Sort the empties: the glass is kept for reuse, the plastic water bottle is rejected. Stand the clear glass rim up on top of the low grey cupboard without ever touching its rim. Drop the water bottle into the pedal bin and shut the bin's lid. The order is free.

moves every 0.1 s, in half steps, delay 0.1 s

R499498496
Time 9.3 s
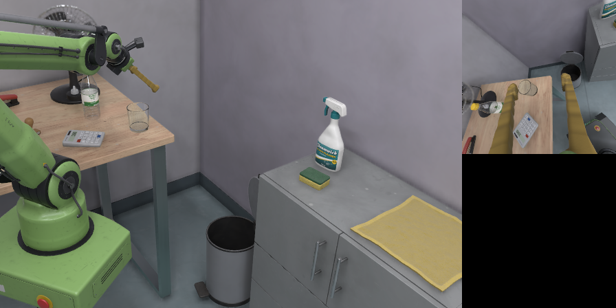C531 R435658633531567567571531436096e356576461

R490496503500498498500
R474496514497494496500
R451496529497490494500
R429494544495484493500
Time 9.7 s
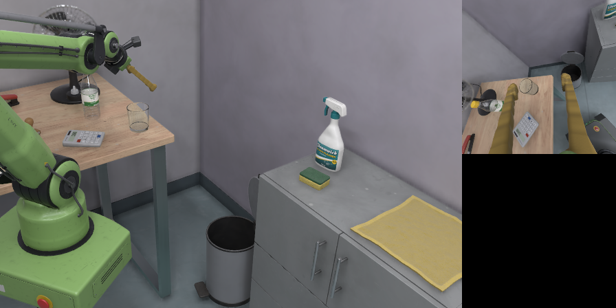C531 R432658636530567567573529438096e359575460

R412492554495482493500
R407492559495482493500
R401492559495484493500
R399494562495486493500
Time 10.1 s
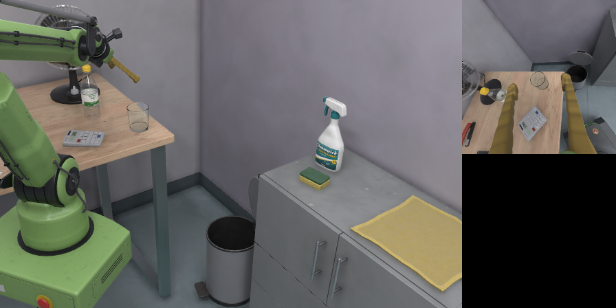C531 R414657647527568568581522446096e373571463

R401494563497486494500
R401494563497484494500
R403498561495482495500
R403498563495480493500
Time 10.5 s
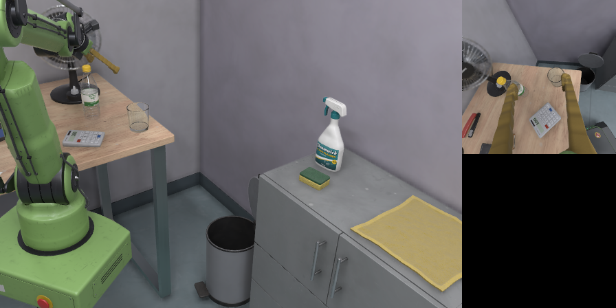C531 R393657661524568569587516454096e386565477

R404500567495478491500
R406504567495478491500
R416512569492476489500
R431522572492476489500
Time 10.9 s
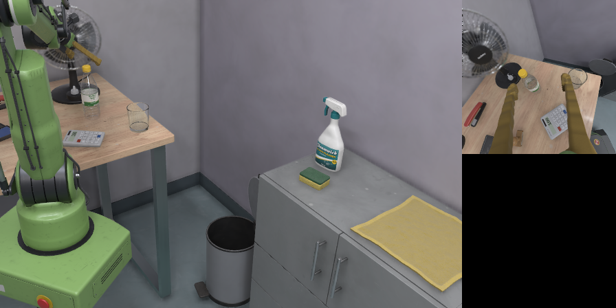C531 R374658675520569569594507466096e388561495

R455528560495478491500
R479524541497484494500
R494514519
R499506506
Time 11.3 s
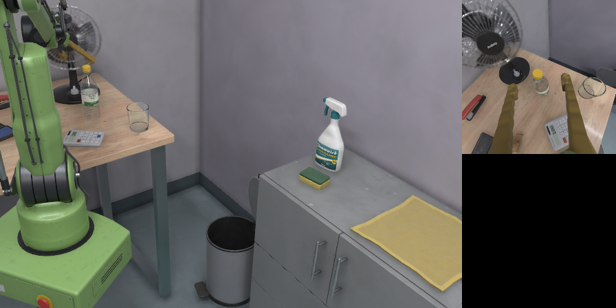C531 R366663687515571569598500479096e385558512

R500500498500498500500
hold
hold
hold
hold
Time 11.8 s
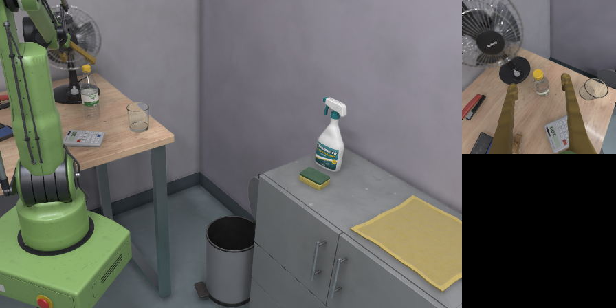C531 R366664688514571569598500480096e384558514

hold
R497496494
R497494494
hold
hold
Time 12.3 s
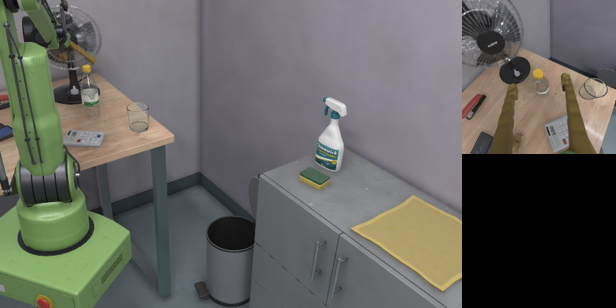C531 R366663687514571569598500480096e384558513

hold
R499512510500500500460
R501526524500500500460
R503540540500500500460
R506544544
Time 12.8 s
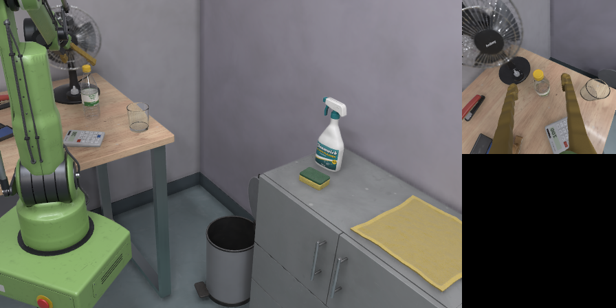C531 R366666690514571569598500480095e383558517

R505540540500500500466
R504530530
R502520518
R502516516
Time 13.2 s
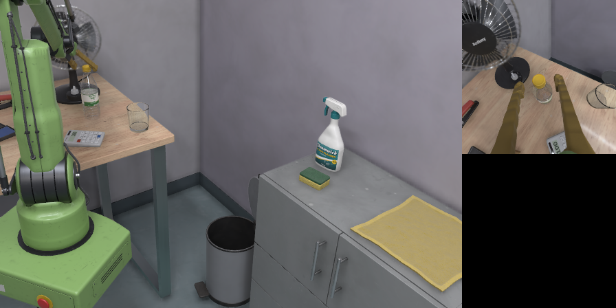C531 R367675698514571569598500480063e381559530

R501510510
hold
hold
R497496496500500500467
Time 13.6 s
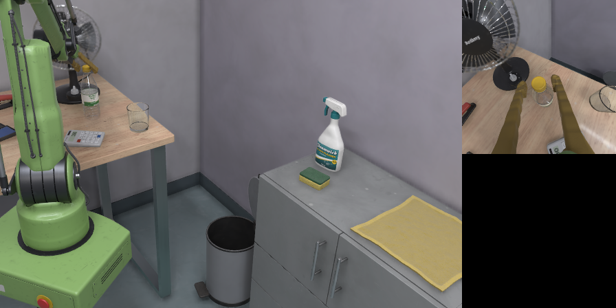C531 R368678701514571569598500480055e380559535

hold
hold
hold
hold
hold
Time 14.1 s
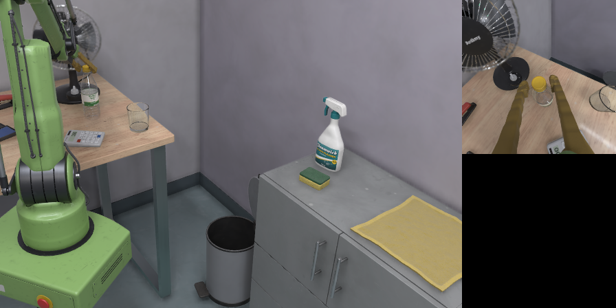C531 R368678701514571569598500480043e380559534

hold
hold
hold
hold
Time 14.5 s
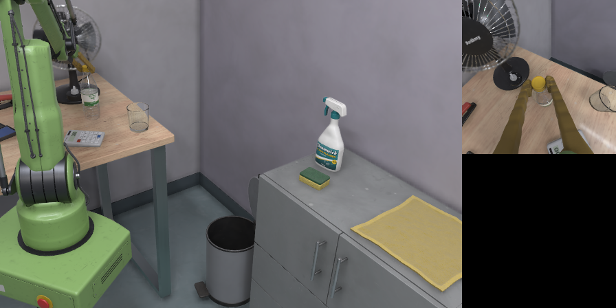C531 R368678701514571569598500480029e380559534

R498496498500500500490
R498486498
R500474498
R499462496
R498454498
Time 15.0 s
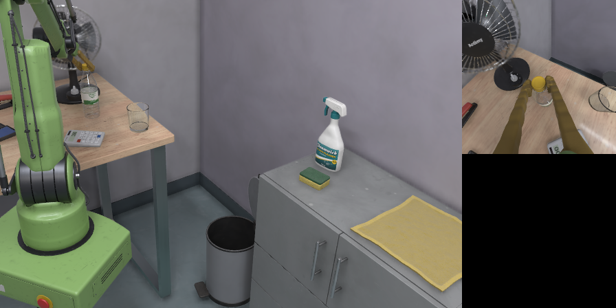C531 R368675701514571569598500480029e380559533

R498460498
R498470498
R500484498
hold
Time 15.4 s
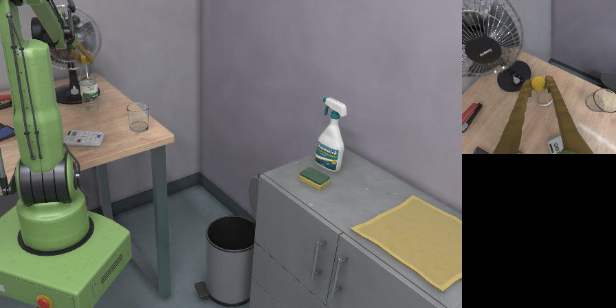C531 R368668701514571569598500480029e381559528

hold
R497496496
R500496498
R517492504500504500500
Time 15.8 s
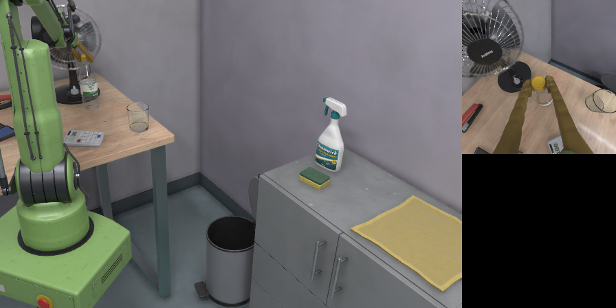C531 R368667701514571569598500480029e381559528

R538488511500506500500
R565484518500510500500
R588480523498514500500
R602480527498516500500
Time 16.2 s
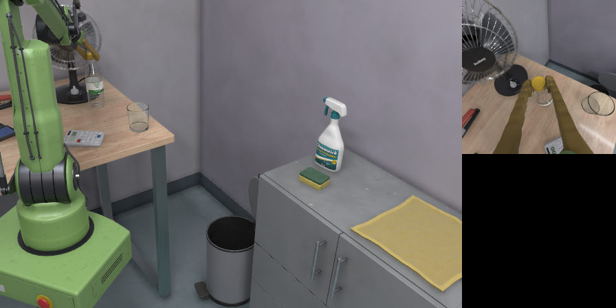C531 R376666703517571568597500476029e382559529

R606482526498516498500
R610486524500518498500
R614494521500518498500
R613502519498516498500
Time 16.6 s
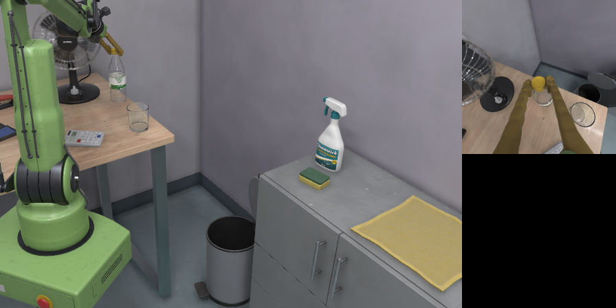C531 R399662710524573565594500465029e383559533

R611508516498516500500
R610516512498516500500
R610524506498516500500
R607532502498514498500
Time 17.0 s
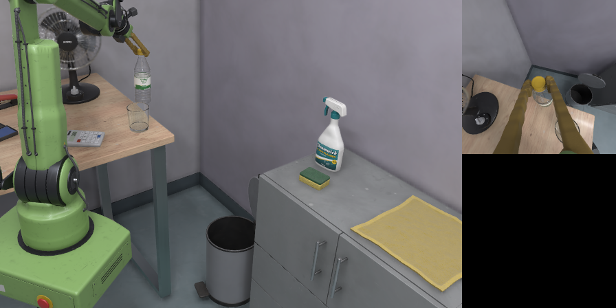C531 R423665714530574560589501455029e386560541

R607542498500514498500
R602550493500512500500
R595558488498512500500
R588566482498510500500
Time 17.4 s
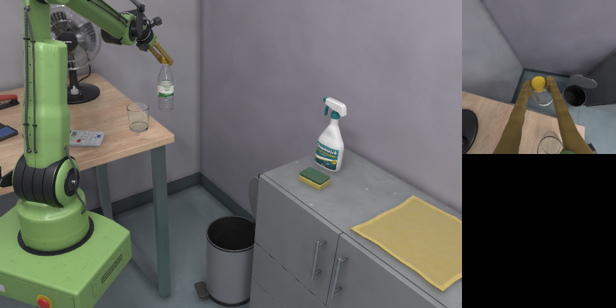C531 R446674714535574557585501447029e391562550

R582572479498508500500
R578578476498508500500
R571582473498508500500
R567586471
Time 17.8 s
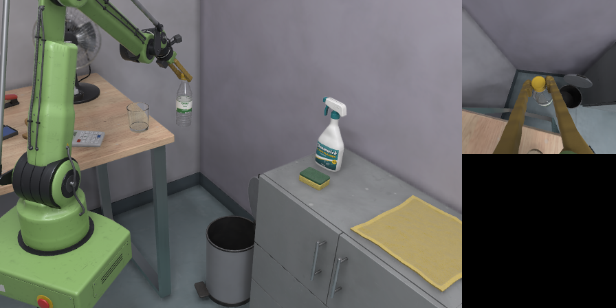C531 R464690710538575554581501442029e398566559

R562588468498504500500
R558588468498504500500
R558588468498506500500
R560590466498506500500
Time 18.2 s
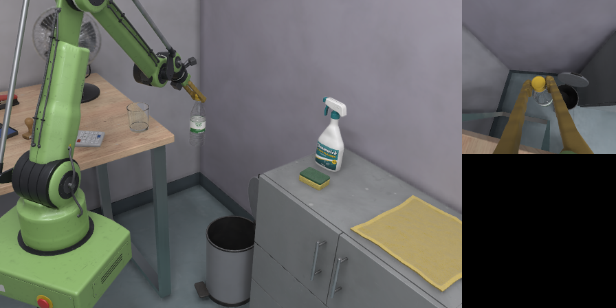C531 R477709704540575553579501439029e406572569

R558590466496506501500
R558592468
R557592470498506500500
R556592468498506502500
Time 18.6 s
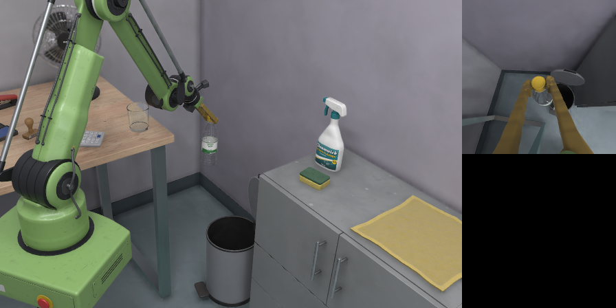C531 R490729697542575551577500437029e417580580

R554592469498506502500
R554592469498508502500
R551594471496510501500
R547598472496512501500
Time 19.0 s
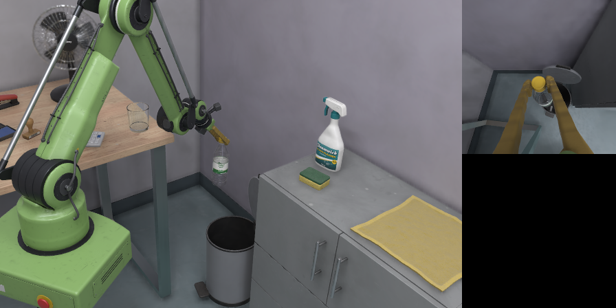C531 R502750691543576549574501433029e430593590

R541602474496512503500
R531600478496514503500
R524592483498514502500
R515570488
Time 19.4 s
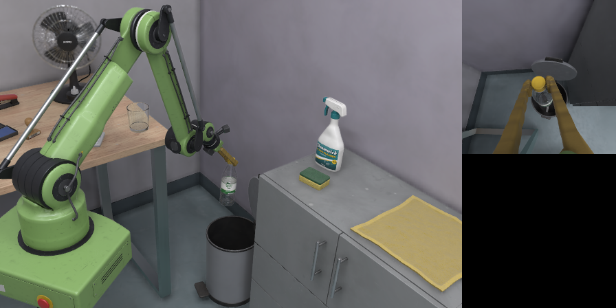C531 R511772685547577544568500427029e441609600

R507544493498504502500
R501518496
R500504500
hold
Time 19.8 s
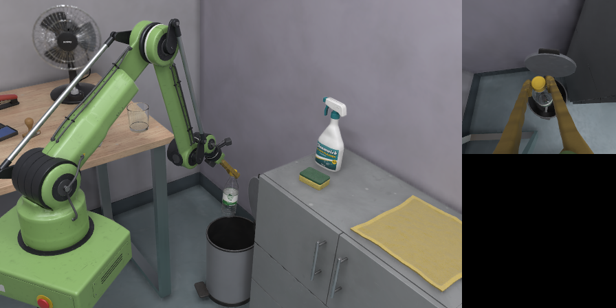C531 R513783684548578541565500424029e445618605

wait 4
R500498500
hold
hold
hold
R500500498
R500506498e506532513
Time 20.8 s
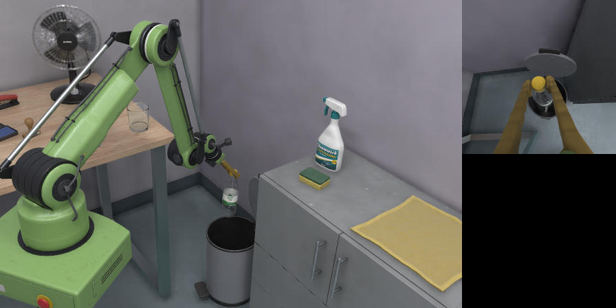C531 R513783684548578541565500424029e445618605

R500518500e504544514
R500530500e504556514
R500538498e504564516
R500546498e506572515
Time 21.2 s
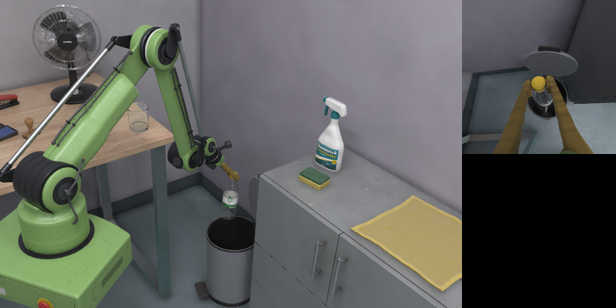C531 R513787684548578541565500424029e445622605

R500552498e506576517
R500550500e506574517
R500542498e504568516
R500538498e504564514
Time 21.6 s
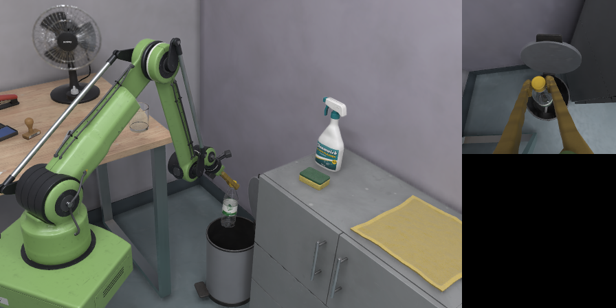C531 R513798684548578541565500424029e446633606

R500544498e504568514
R500540500e504566516
R500538500e502564514
R500540498e504566514
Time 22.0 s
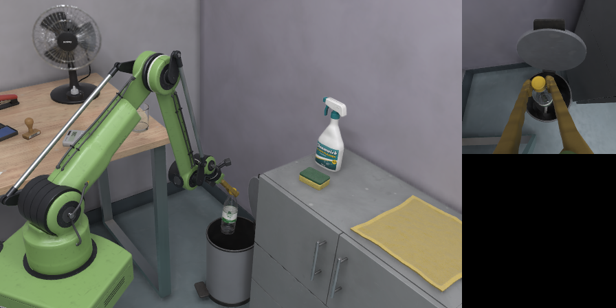C531 R513808684548578541565500424029e446642606

R500544498e504570514
R500542498e504568514
R500544500e504568514
R500540500e504564514
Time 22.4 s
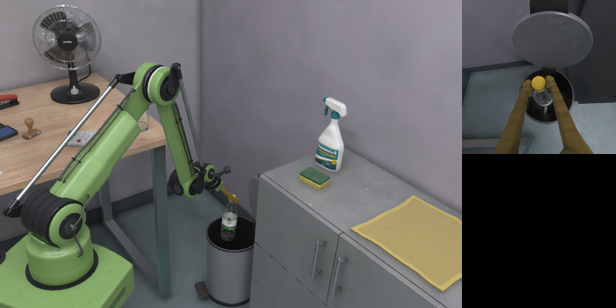C531 R513817684548578541565500424029e446652605

R500532498e504558512
R500536498e504562512
R500542498e504566512
R500540500e504564514
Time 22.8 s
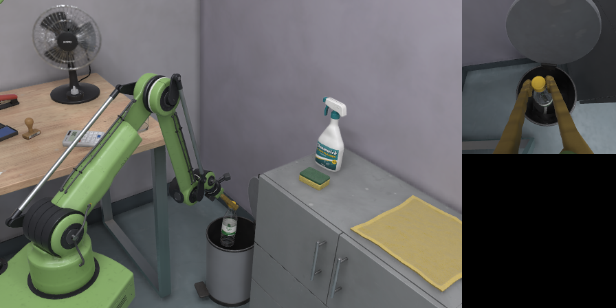C531 R513826684548578541565500424029e446660605

R500536498e504560514
R500532500e504558512
R500524498e499550506
R500512498e499540508
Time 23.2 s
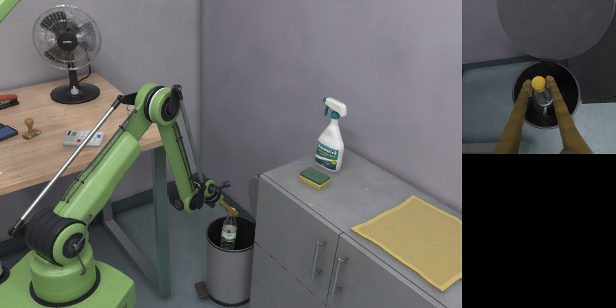C531 R513834684548578541565500424029e446669606

Re501526510
hold
R500498500
hold
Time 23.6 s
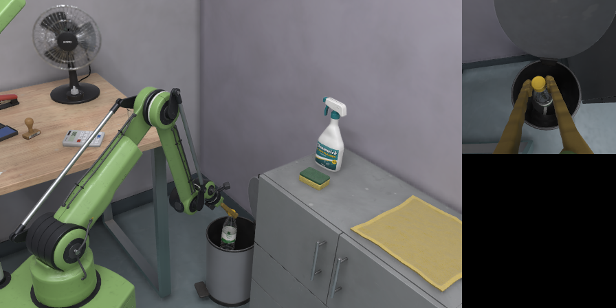C531 R513835684548578541565500424029e445670605

hold
hold
R500500500500500500523
hold
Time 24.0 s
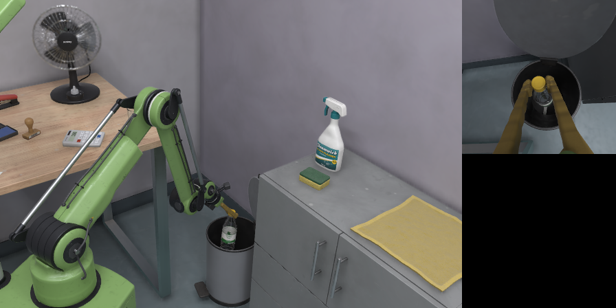C531 R513836684548578541565500424029e445671605

R500498498
hold
hold
hold
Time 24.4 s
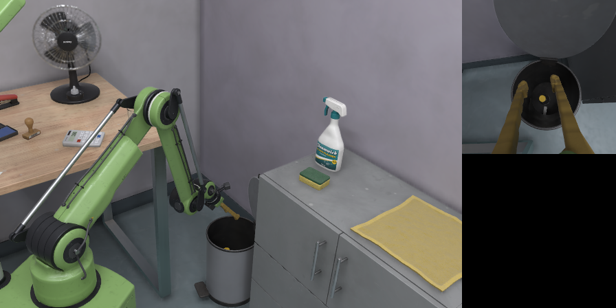C531 R513836684548578541565500424052e445671605

R498490498500500500540
R495474495
R499452490500502500500
R510426487498504502500
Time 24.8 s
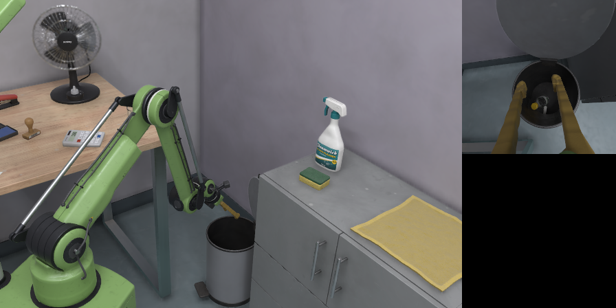C531 R513832684548578541565500424062e444669604

R524410487497506504500
R539404489495508505500
R548404494495512507500
R550402497495514509500
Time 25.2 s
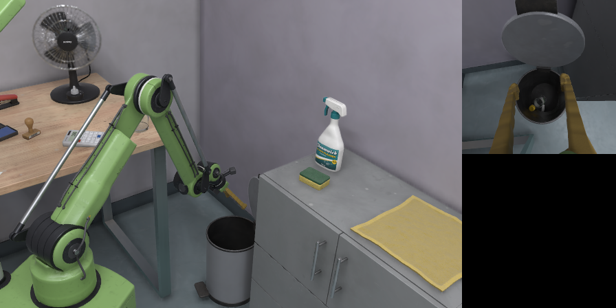C531 R519814681547581535561500421092e441655595

R545400506493518511500
R539400517490522513500
R536408530490524515500
R541422539492524517500
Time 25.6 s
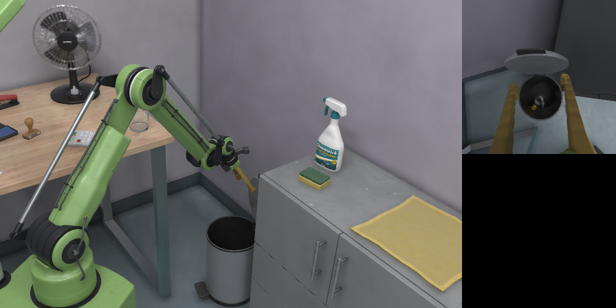C531 R528793684542588523549500413092e436645586

R539442539494522515500
R532462530495516511500
R518480518499508504500
R509492507
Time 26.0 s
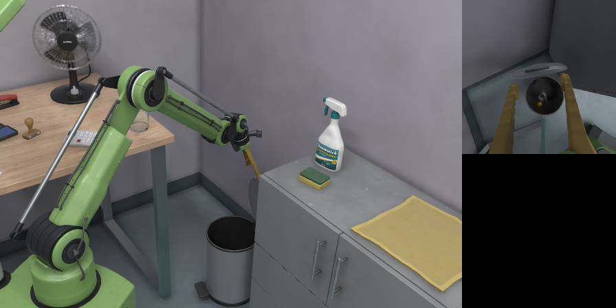C531 R535783691535593513536500407092e438647587

hold
R500498498500500500500
hold
hold
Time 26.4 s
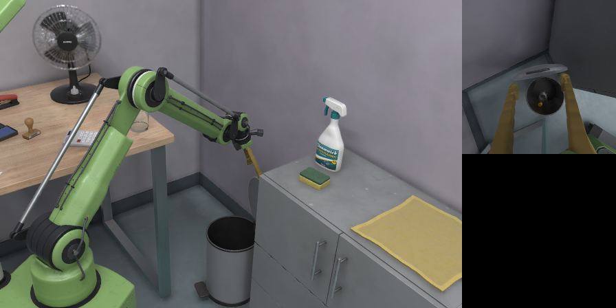C531 R536782692535593513536500407092e438647587

R506512503502500500496
R515528506
R521544507500500500500
R521548507
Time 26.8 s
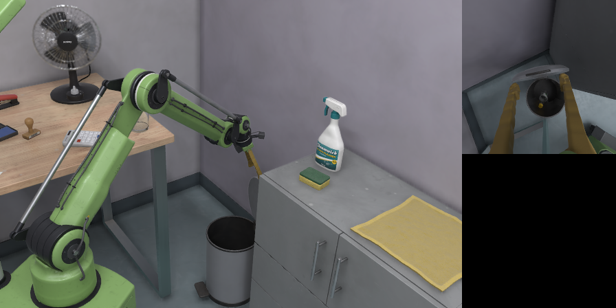C531 R538787693535593514536500407088e440649589

R519542508
R515532504
R510524503
R508522503
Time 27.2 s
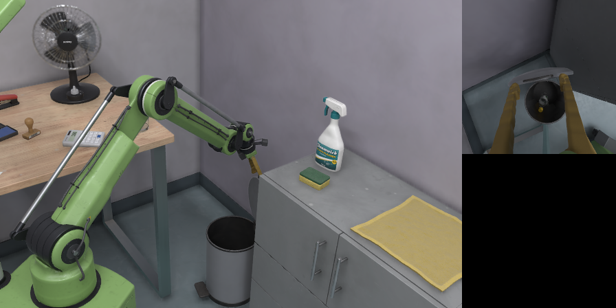C531 R542796694535593513536500407088e444656593

R504512501
hold
hold
R500498498500500500470
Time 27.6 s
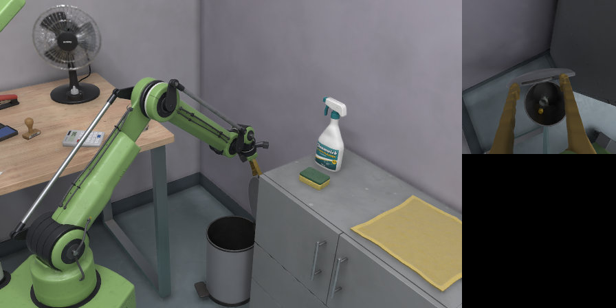C531 R543798694535593514536500407088e446658594

hold
hold
R500496500
hold
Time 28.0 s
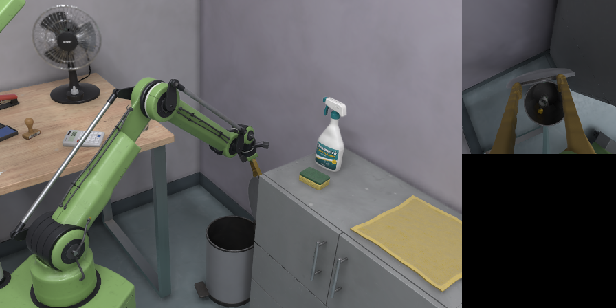C531 R543798694535593513536500407074e446658594

hold
hold
hold
hold
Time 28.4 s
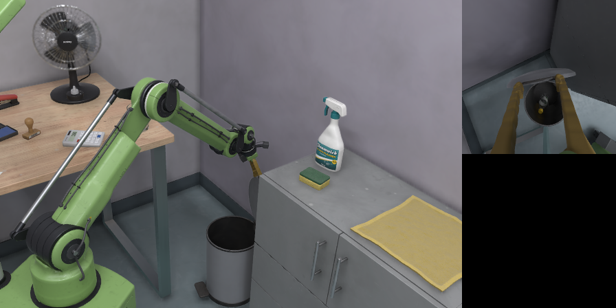C531 R543798694535593513536500407071e446659594

hold
R481498490499500504500
R459500481495500511500
R432506473494500517500
R412514463491500523500
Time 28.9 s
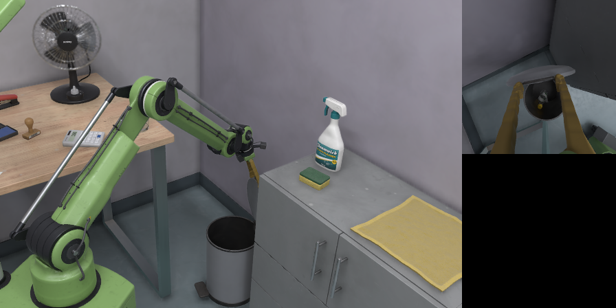C531 R537798692531594512536500407071e445657593

R402526460490500530500
R400536459488500532500
R402546460488500532500
R404556462488498532500
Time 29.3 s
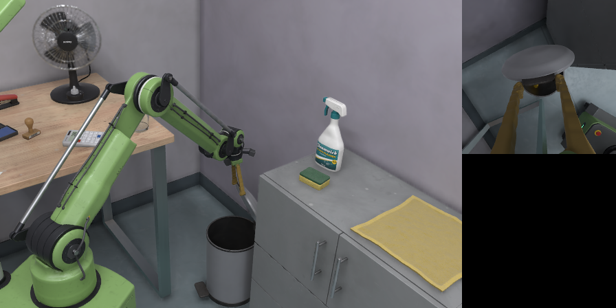C531 R516805684512599505536500407071e441654592

R413564465488498532500
R417574467488500532500
R425582469489500528500
R436586474493500521500
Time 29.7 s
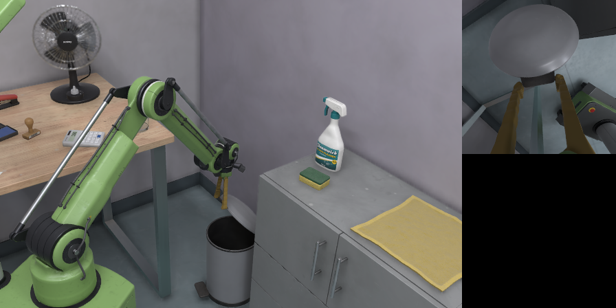C531 R498819677491600497536500407071e443659596

R445594477
R453600482499500504500
R464602485
R472600489
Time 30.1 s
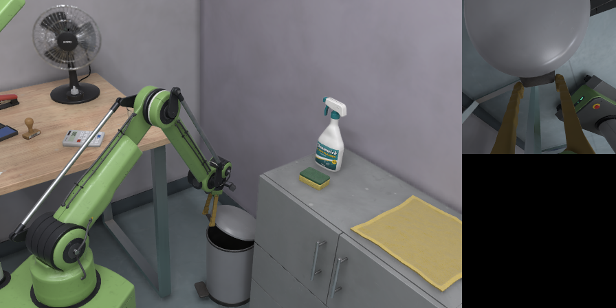C531 R486839673484599494536500407070e446669604

R483586494
R492566497
R498542498
R502526500
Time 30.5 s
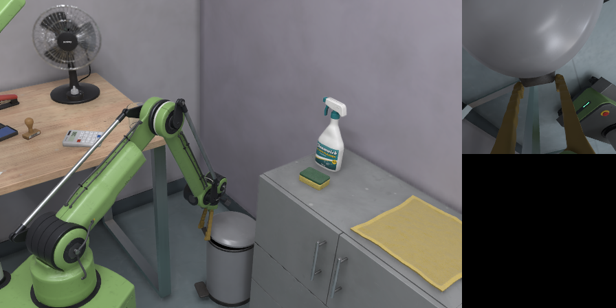C531 R482856671484598494536500407070e448681610

R502516502
R502514502
R504510501
R504506501
